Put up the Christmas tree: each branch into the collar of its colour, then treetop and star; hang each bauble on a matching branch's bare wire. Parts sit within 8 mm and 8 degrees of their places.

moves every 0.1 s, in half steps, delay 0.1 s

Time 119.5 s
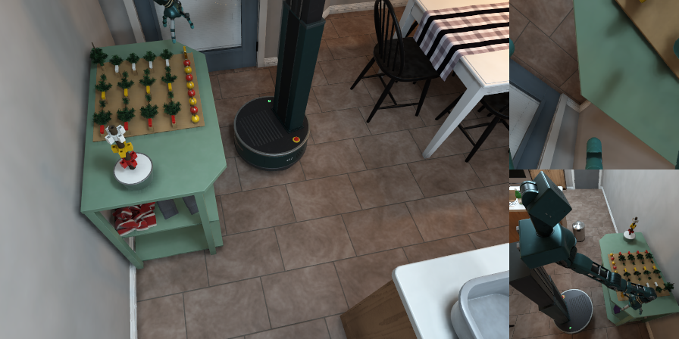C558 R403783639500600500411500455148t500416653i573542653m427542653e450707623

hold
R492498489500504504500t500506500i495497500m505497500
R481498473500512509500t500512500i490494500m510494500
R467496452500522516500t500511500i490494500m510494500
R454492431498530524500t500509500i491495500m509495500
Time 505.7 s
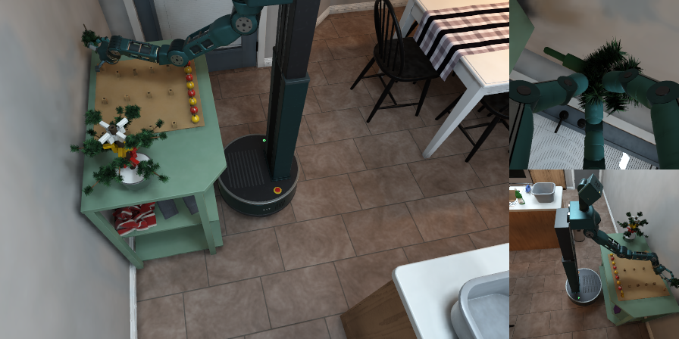C558 R319762581427517566495402519018t500484652i516509652m484509653e425737540

R500460500i482491490m518491490e502462500
R500462500i482491490m518491490e502462500
R502464500i482491490m519491490e502462500
R502458500i482491490m519491490e502460500
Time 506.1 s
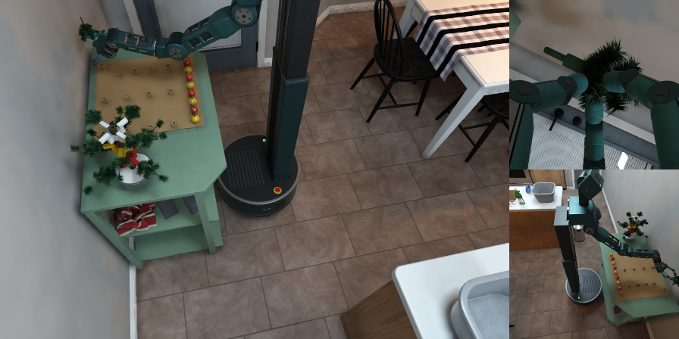C558 R319754581427517566495402519018t500484652i516509652m484509653e425729540

R500458500i482492490m519491490e500458500
R500458500i482492490m519491490e500458500
R500458500i482492490m519491490e500458500
R500458500i482492490m519491490e500458500
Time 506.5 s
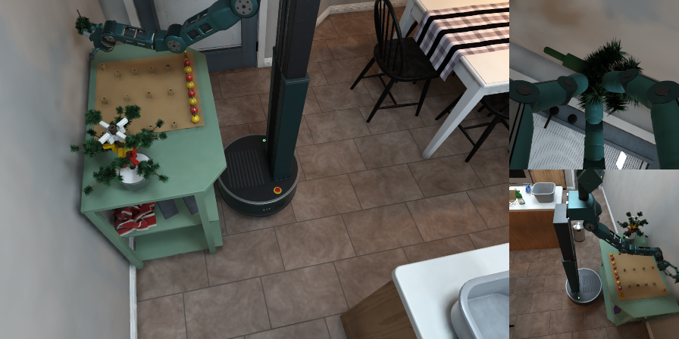C558 R319745581427517566495402519018t500484652i516509652m484509653e426720540

R500460500i482492490m519492490e500458500
R500458500i482492490m519492490e500458500
R500458500i482492490m519492490e500460500
R500460500i482492490m519492490e500462500
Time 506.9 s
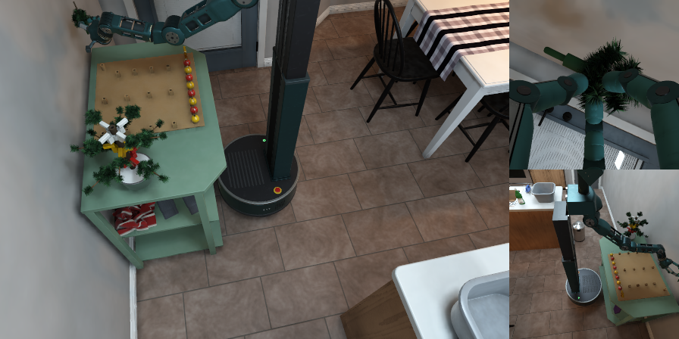C558 R319736581427517566495402519018t500484652i516509652m484509653e426711540

R500464500i482492490m519492490e500462500
R500462500i482492490m519492490e500462500
R500464500i482492490m519492490e500462500
R500470498i482492490m519492490e502462500
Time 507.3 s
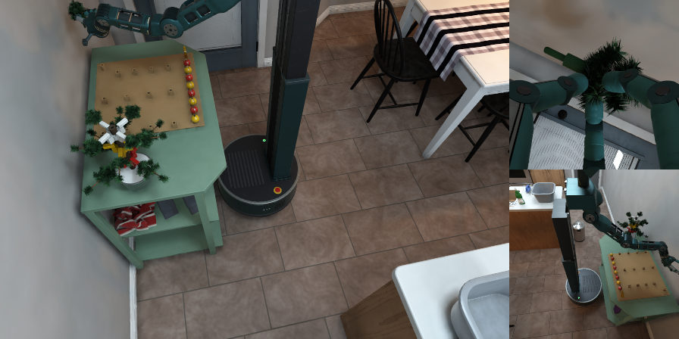C558 R319727581427517566495402519018t500484652i516509652m484509653e426702540

R500482498i482492490m519492490e502470500
R502494500i482492490m519492490
Ri482492490m519492490
Rt500510495i482492490m519492490
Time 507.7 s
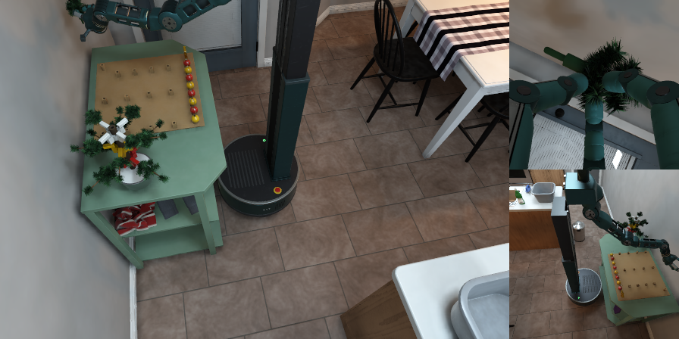C558 R319723581427517566495402519018t500484652i516509652m484509653e426696539

Ri482492490m519492490
Ri482492490m519492490
R500498496500498498500i482492490m519492490
R499498480501492488500i482492490m519492490
R499496458503484478500i482492490m519492490
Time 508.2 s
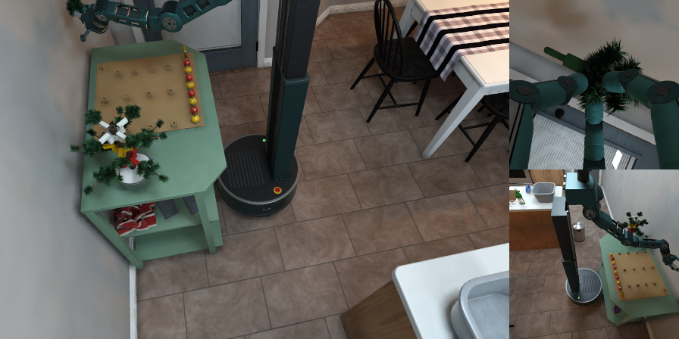C558 R319723581427517566494402519018t500484652i515509652m484509653e426697540

R500494436506472468500i482492490m519492490
R501494418506462460500i482492490m519492490
R506492407499458458500i481492490m519492490
R514492401494456462500i481492490m519492490
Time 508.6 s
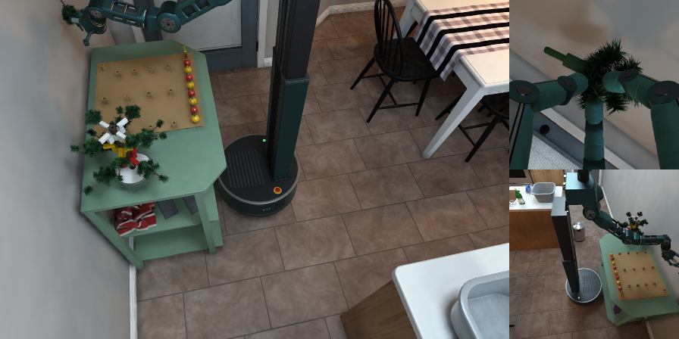C558 R319723568421533551468406512018t500484652i515509652m484509653e424695536

R520490399490460467500i482493490m519492489
R524486400486466473500i482493490m519492489
R526484402483468477500i481493490m519492490
R528484402481468481500i481493490m519493490
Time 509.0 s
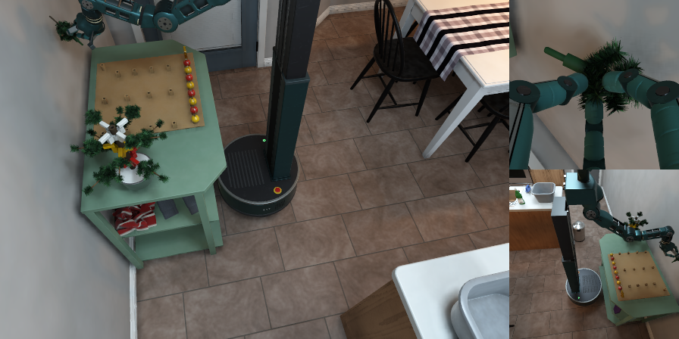C558 R323721545421556524443418505018t500484652i516509652m484509652e422692532

R526484400481466485500i481493490m519493490
R524484402483466489500i481493490m519493490
R520484401484464493500i481493490m519493490
R518486401482460497500i481493490m519493490
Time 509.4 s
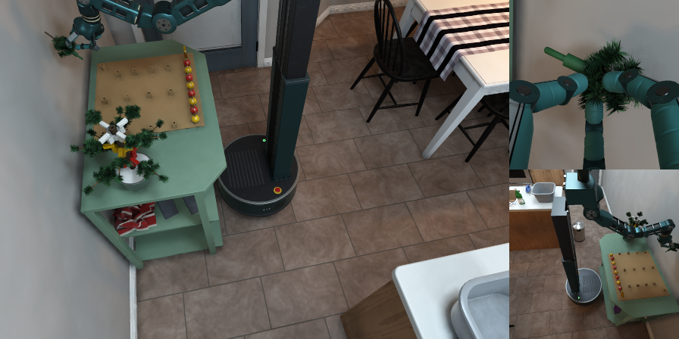C558 R329718523425566496433425499018t500484652i516509652m484509652e421690528

R516486401482458503500i481493490m519493490
R516488401482458507500i481493490m519493490
R516488401483456509500i481493490m519493490
R516486401483454513500i481493490m519493490
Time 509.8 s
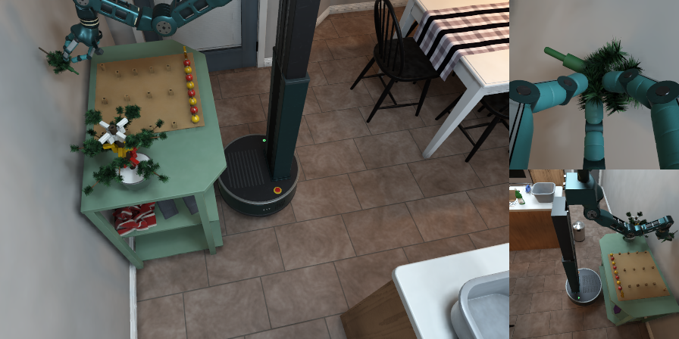C558 R333715500431563465436424489018t500484652i516509652m484509652e422691524

R520486403481454515500i481493490m519493490
R524486402479452515500i481493490m519493490
R530484406477452517500i481493490m519493490
R537480410475452520500i481493490m519493490
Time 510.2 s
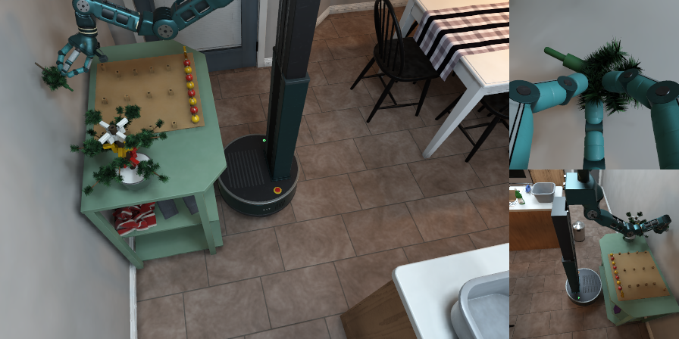C558 R337712477443549435450416480018t500484652i516509652m484509652e423691521

R547480413475450520500i481493490m519493490
R553478419475450522500i481493490m519493490
R561480424477448521500i481493490m519493490
R572484431481446519500i481493490m519493490
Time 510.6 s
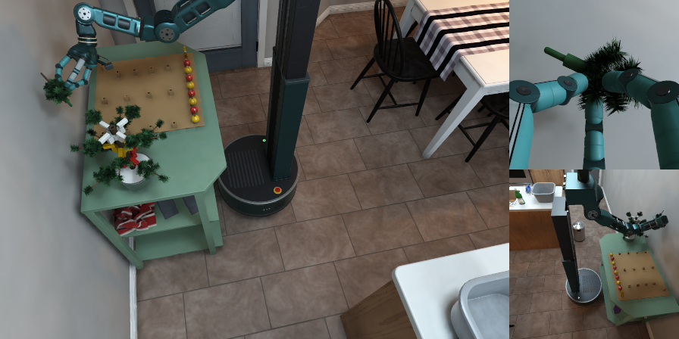C558 R348707457466528410472406482018t500484652i516509652m484509652e424693518

R578488439487446515500i481493490m519493490
R585496449495446512500i481493490m519493490
R586504459500448508500i481493490m519493490
R582508467506454502500i481493490m519493490
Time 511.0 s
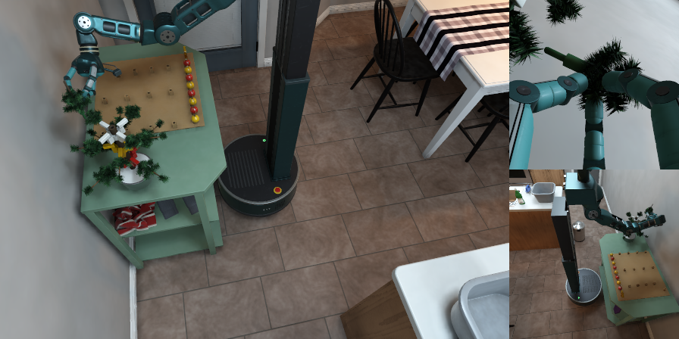C558 R366704443503516401490402483018t500484652i516509652m484509652e425692513

R563508478506466500500i481493490m519493490
R541506487504478498500i481493490m519493490
R520504495502490498500i481493490m519493490
R506500500502496500500i481493490m519493490
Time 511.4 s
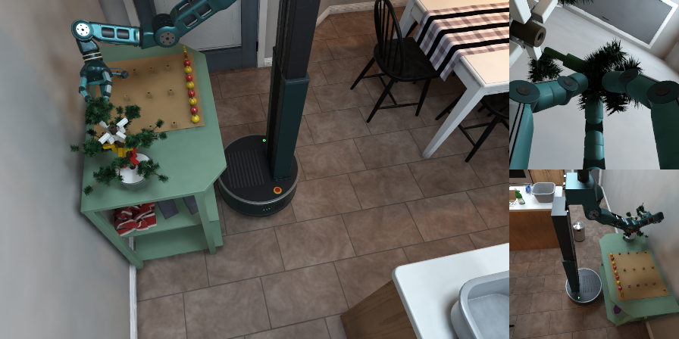C558 R380706438528520406496402478018t500484652i516509652m484509652e425690509

Ri481493490m519493490
R500500500t500510496i481493490m519493490
Ri481493490m519493490
R500508500500500498500i481493490m519493490
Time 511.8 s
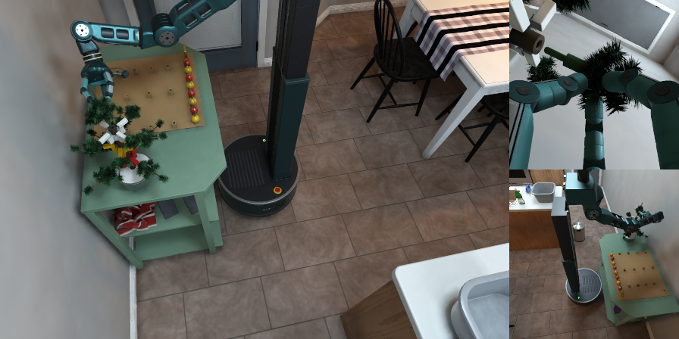C558 R381706438530520407496403477018t500484652i515509652m484509652e425689508

R500514500t500510495i481493490m519493490
R500516500i481493490m519493490
R500516500498502500500i481493490m519493490
R500518500i481493490m519493490
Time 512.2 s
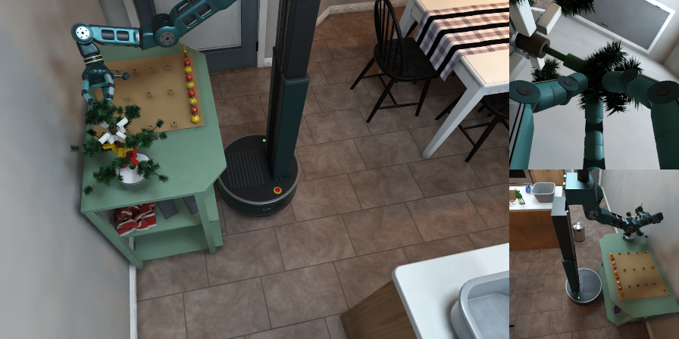C558 R381709437530520407495403478018t500484652i515509652m484509652e425690508

R500522502500500500500i481493490m519493490
R500524500i481493490m519493490
R500522500i481493490m519493490
Ri481493490m519493490
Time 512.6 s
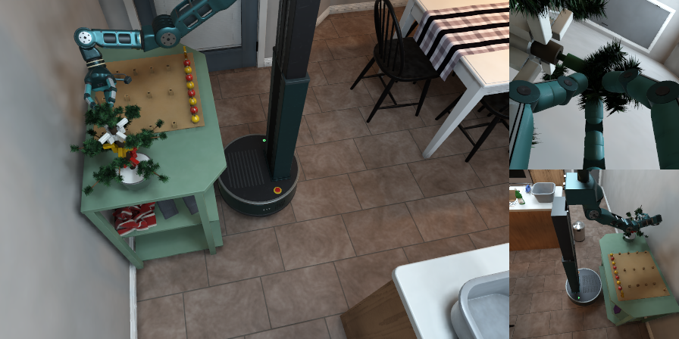C558 R381713438530519407495403478018t500484652i516509652m484509652e425691509

R500504500i481493490m519493490
Ri481493490m519493490
Ri481493490m519493490
Rt500507497i485495493m515495493
Rt500503499i495498498m505498498
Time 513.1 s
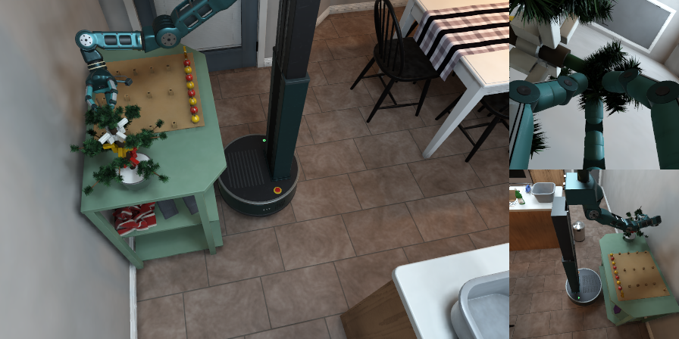C558 R381715438530519407495403478018t500484652i516509652m484509652e426691509

Rt500499500i501500500m499500500
Rt500499500
Rt500498500i501501500m499501500
Rt500498500i502501500m498501500
Rt500496500i503502500m497502500
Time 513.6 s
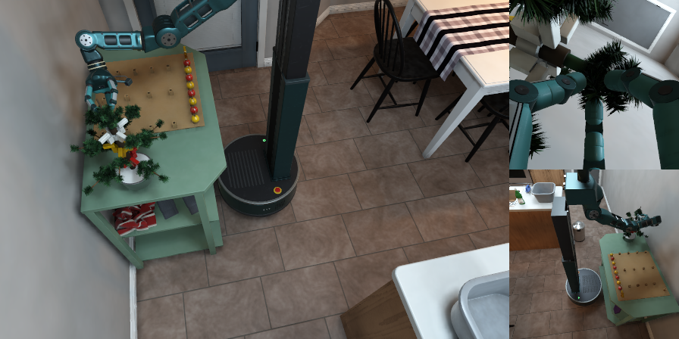C558 R381715438530520407495403478023t500482652i518510653m482510653e426691509

hold
Rt500497500m499501500
Rt500498500
R500498502
R497496510t500499500
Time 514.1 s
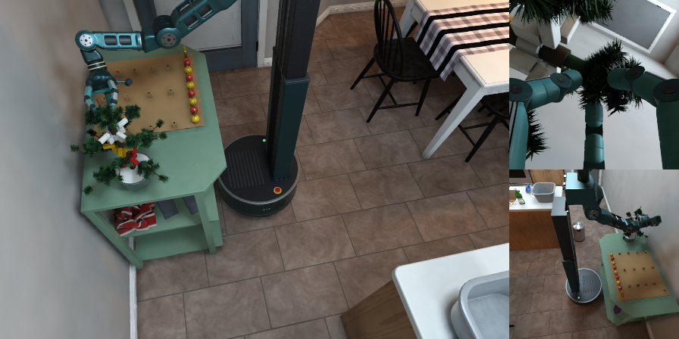C558 R381715437530520407495403478030t500478652i520512653m479512653e426691509

R493496520
R490494531
R488492535
R490492533
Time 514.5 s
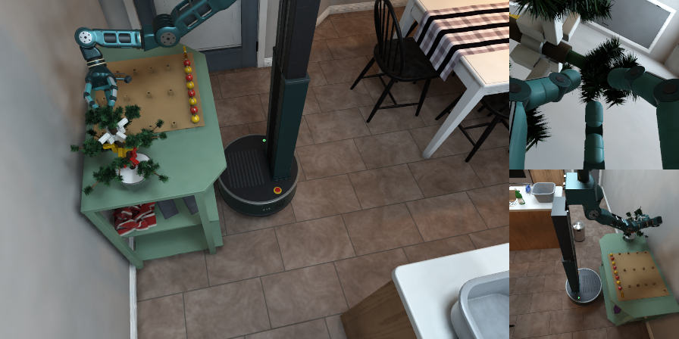C558 R380714441530520407495403478030t500477652i521512653m479512653e425691511

R493494524
R497498512
hold
R500500500
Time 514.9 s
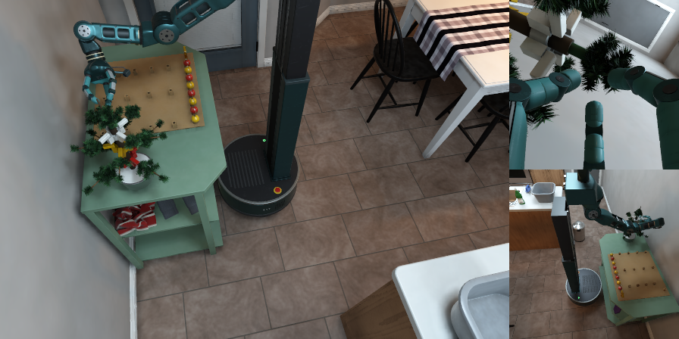C558 R378713447530519407495403478030t500477652i521512653m479512653e424691513

hold
R500502504t500497501i502501500m498501500
R499512520504498502500i503502500m497502500
R498524540508496506500t500497500
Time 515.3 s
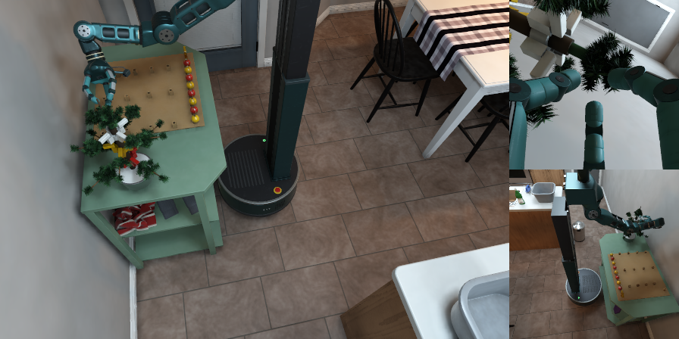C558 R378713447530520407495403478031t500476652i521512653m479512653e424691514

R496536562513496509500
R497546578517494511500
R497552588519494511500
R498552592521494511500
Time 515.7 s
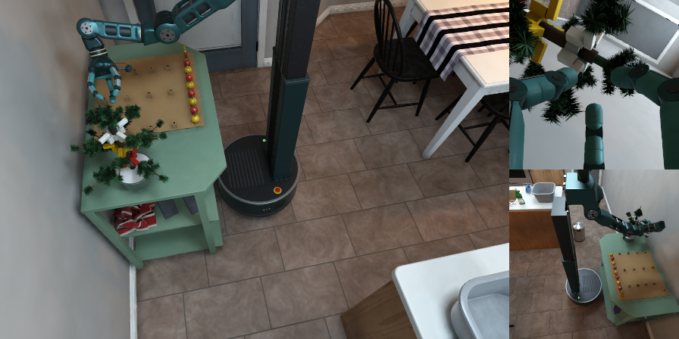C558 R378721460532530410502405469037t500473652i523514653m476514653e424693519

R500552592523496511500
R500552592525498509500
R502550592524500507500
R502550592524502505500
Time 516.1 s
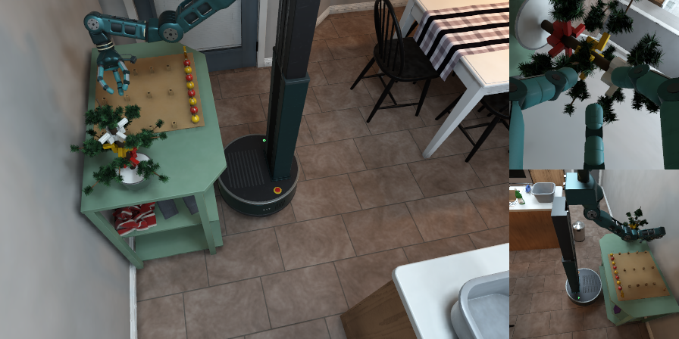C558 R378733480531547417510412454037t500473652i524514653m476514653e426698526

R504550594526506502500
R506548594528508502500
R508546594528510500500
R508546594530512498500
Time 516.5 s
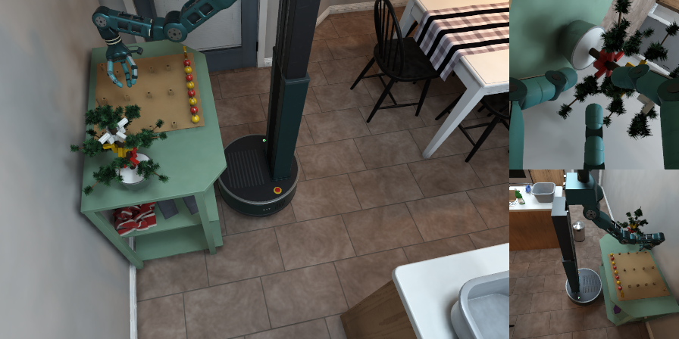C558 R378744501527563427510423438037t500473652i524514653m476514653e430703532

R510544596532514498500
R512542595532518498500
R516540595532522496500
R518538595534526496500
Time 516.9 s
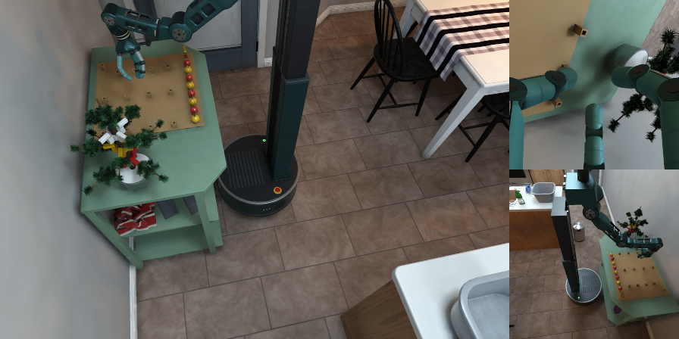C558 R380754523520578440501439421037t500473652i524514653m476514653e434707538

R520536597536530496500
R522534597538534498500
R524532595540538498500
R526530595540540500500
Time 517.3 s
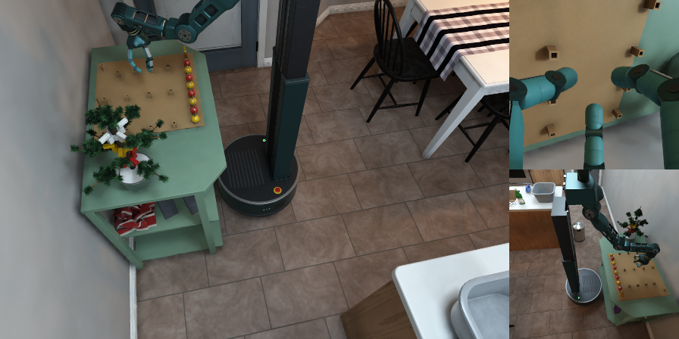C558 R384763545511590459480462410037t500473652i524514653m476514653e439711542

R530528594540544502500
R534526594542548503500
R536524592544548505500
R540522592545548507500
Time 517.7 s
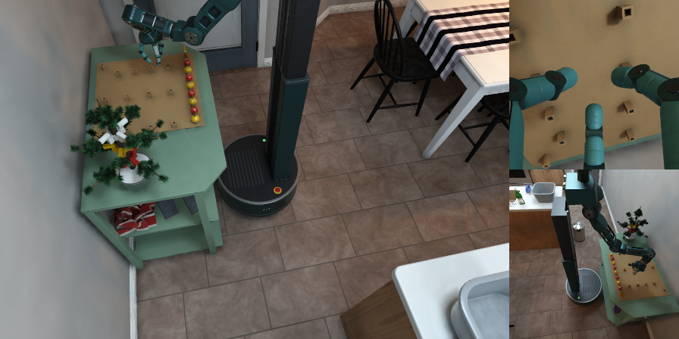C558 R390769567501599486450488414037t500473652i524514653m476514653e445716544

R543522588545548511500
R545524583545548515500
R549526579545546519500
R553530575545544521500
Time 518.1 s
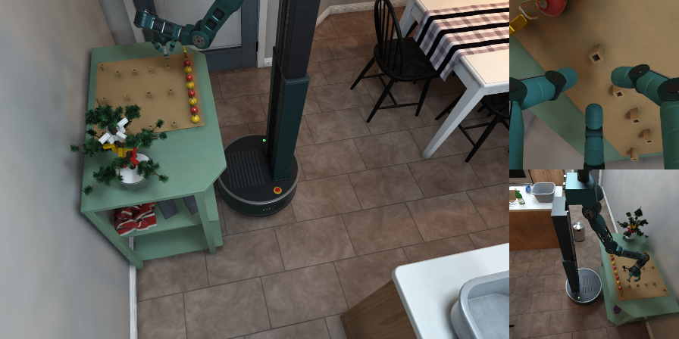C558 R399774587493598521422508438037t500473652i524514653m476514653e453720545

R556536563542544526500
R553540549534540528500
R540532528521532523500
R527520512513522517500
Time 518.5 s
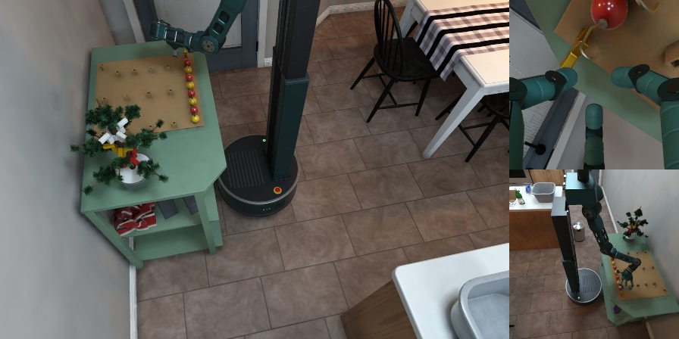C558 R411781602488585551405506469037t500473652i524514653m476514653e462725544

R512510503507512510500
hold
hold
hold
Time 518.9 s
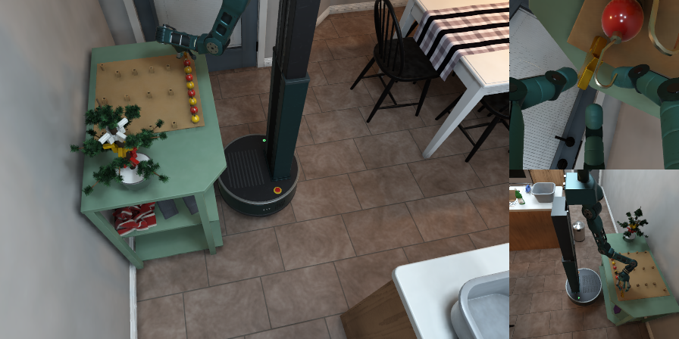C558 R415784604487581558402499480037t500473652i524514653m476514653e465727544

hold
R498512508
R495524518
R495530520498498498500
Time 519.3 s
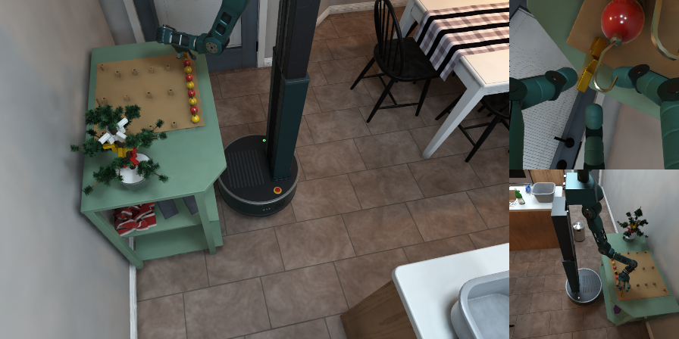C558 R414786605488581558402500480037t500473652i524514653m476514653e465726544

R495530520
R497526516
R497518512
R499514510
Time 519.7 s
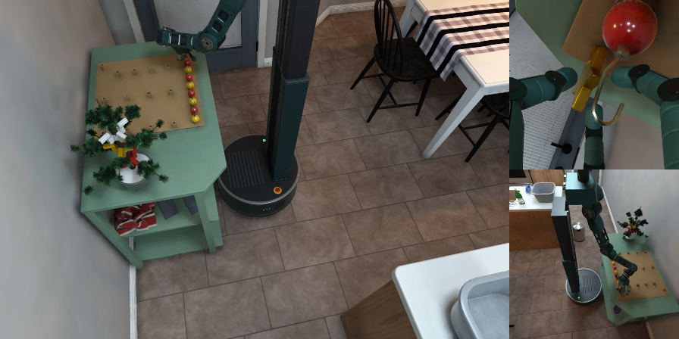C558 R413792609488581557402500479037t500473652i524514653m476514653e461724547

R498510508
R498508506
R498506504
R498504504
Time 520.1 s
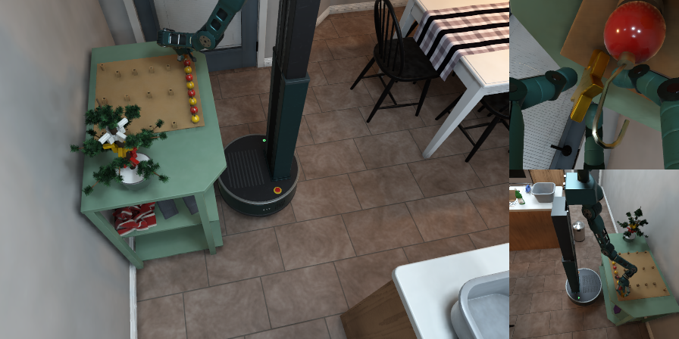C558 R413794611488581557402500479037t500473652i524514653m476514653e459723549

hold
hold
Rt500503500i497498499m503498499
Rt500505500i495497499m505497499
Rt500505500i495497500m505497500
